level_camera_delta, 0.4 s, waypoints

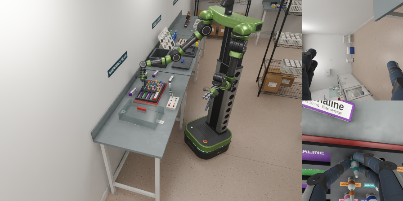R -106 1309 1953, 2 100 5, 10 -5 99, 4, tips 0 -10 145, 12 10 146, -12 11 147. L 398 1046 1315, -58 33 -74, 22 94 24, 126, tips 0 75 145, 12 -74 147, -12 -74 147. Base. Camera 1364, -1 61 79, 100 2 0

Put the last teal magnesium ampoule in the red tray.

R500500501500500500499t500499500i500501500m500501500 L500500500 B500500500
